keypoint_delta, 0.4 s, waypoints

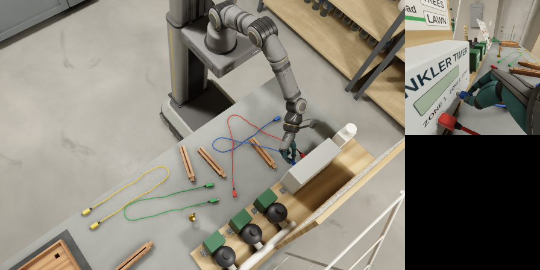R 405 1286 517, 40 72 -56, -80 -1 -60, 0, tips 13 32 104, 13 51 105, 6 38 53. Base. Camera 1350, 4 90 43, 100 -4 0

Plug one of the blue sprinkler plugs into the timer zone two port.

R502498498500500500500500500t501512495i502487495m500500500 B500500500
